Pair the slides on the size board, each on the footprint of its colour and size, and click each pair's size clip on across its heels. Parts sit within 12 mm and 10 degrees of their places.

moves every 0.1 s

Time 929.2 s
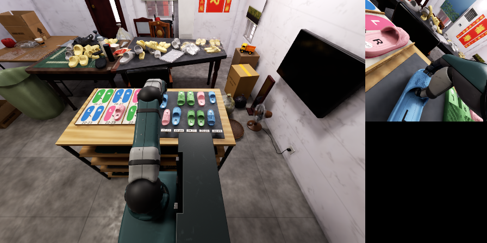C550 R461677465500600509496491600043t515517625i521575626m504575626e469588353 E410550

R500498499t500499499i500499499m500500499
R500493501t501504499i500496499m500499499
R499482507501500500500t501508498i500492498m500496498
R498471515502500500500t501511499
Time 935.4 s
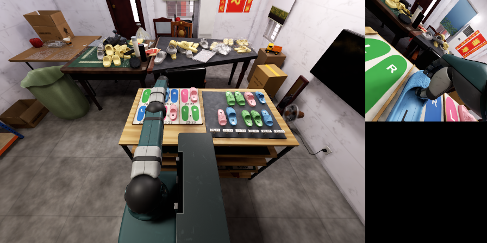C550 R463673484499598520499480598048t515515624i521578626m504578626e470613358 E410550

R499492500i500517499m500517499
R500484499t500489500i500511499m500511499
R503475493m500503500
R506470483499501500500
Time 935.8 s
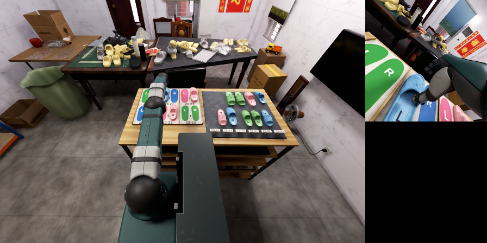C550 R463665482499598520499480598076t515501624i521592625m504593625e470605357 E410550

R511472469498501500500
R515479456497502500500
R518488444496502500500
R519495435496502499500
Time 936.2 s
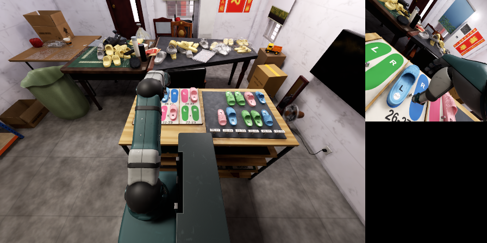C550 R470658462500599517502483599076t515501624i521592625m504593625e472575347 E410550

R519500431495502499500
R518502431495503500500
R516506435495503500500
R513511441495502500500
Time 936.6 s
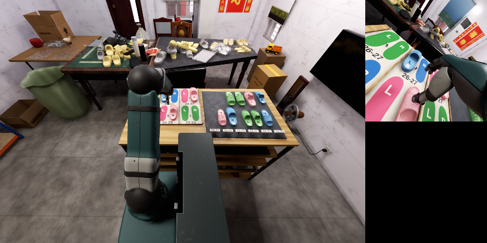C550 R477659434501599512506488599076t515501624i521592625m504593625e475556332 E410550

R510515455496502500500
R506516471497501500500
R503512486
R502505495
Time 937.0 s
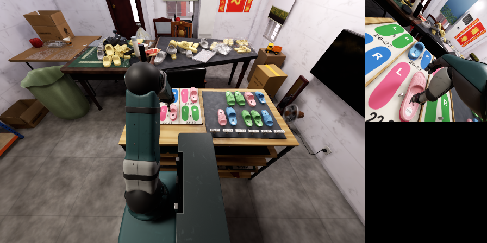C550 R479664423501600509507491599076t515501624i521592625m504593625e476551327 E410550

hold
hold
hold
hold
B499500500
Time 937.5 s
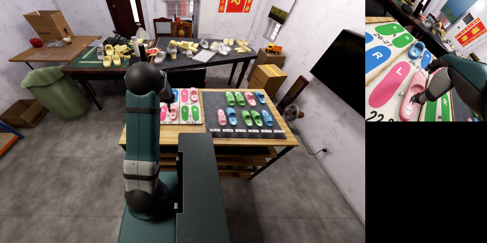C550 R479664423501600509507491599076t515501624i521592625m504593625e476551327 E410550

B493500500
R500500500 B485500500
B475500500
B467500500
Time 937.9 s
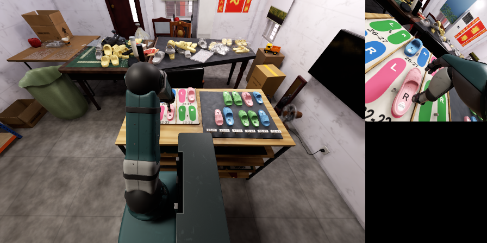C550 R479664423501600509507491599076t515501624i521592625m504593625e474551327 E410550

B459500500
B451500500
B444500501
B440500501
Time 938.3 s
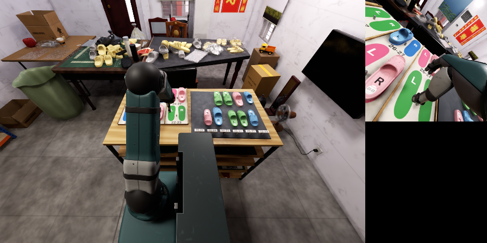C550 R479664423501600509507491599076t515501624i521592625m504593625e472551327 E410550

B436500501
B432500500
B430500500
B429500500
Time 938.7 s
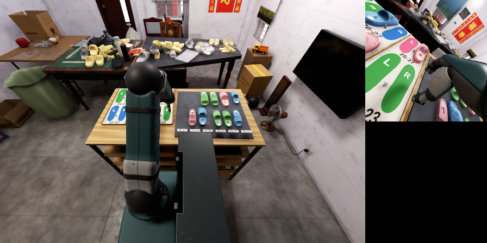C550 R479664423501600509507491599076t515501624i521592625m504593625e472551327 E410550

B430500500
B432500501
B435500501
B439500500
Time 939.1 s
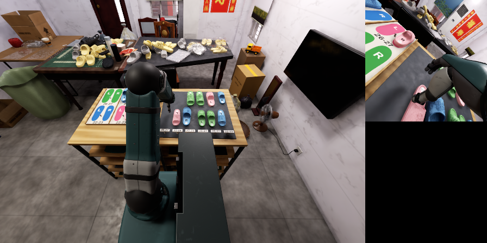C550 R479664423501600509507491599076t515501624i521592625m504593625e472551327 E410550

B444500500
B450500500
B456500500
B465500500
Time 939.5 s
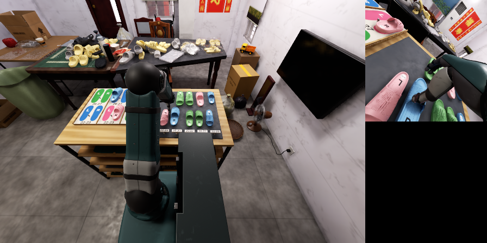C550 R479664423501600509507491599076t515501624i521592625m504593625e473551327 E410550

B474500500
B482500500
B491500500
hold
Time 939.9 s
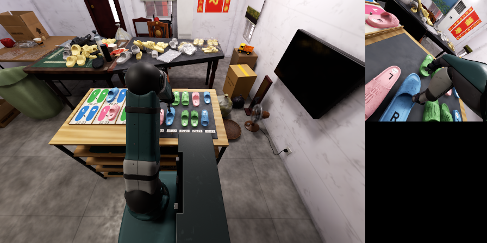C550 R479664423501600509507491599076t515501624i521592625m504593625e475551327 E410550

hold
hold
hold
hold
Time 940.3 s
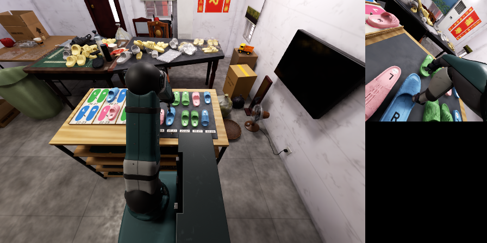C550 R479664423501600509507491599076t515501624i521592625m504593625e476551327 E410550

hold
R499504499
R499508498
R499514498
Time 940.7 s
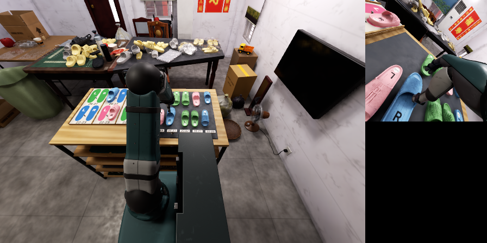C550 R479666422501600509507491599076t515501624i521592625m504593625e476552328 E410550

R499518499
R499521499
R500520499
R500515500
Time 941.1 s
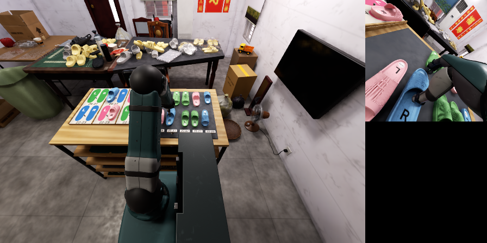C550 R479675422501600509507491599076t515501624i521592625m504593625e476556332 E410550

R500509500
R500505500
hold
hold
hold
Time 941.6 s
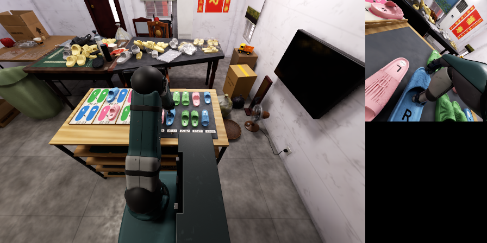C550 R479677422501600509507491599076t515501624i521592625m504593625e476558334 E410550

Rt500514500i500486500m500488500
R500500500
Rt500513500i501487500m500488500
Rt500511500i501488500m500488500
